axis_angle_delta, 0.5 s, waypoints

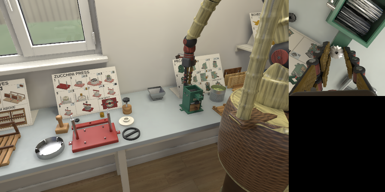R 596 114 166, 0 0 -100, -64 77 0, 27. Base. Camera -458 631 690, 86 -18 -48, -22 -98 -4

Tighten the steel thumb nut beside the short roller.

position: 0.1 -0.1 0.1; rotation: 0.00 -0.01 -1.00 16.9; gripper: 3.7
base: 0.0 0.0 0.0
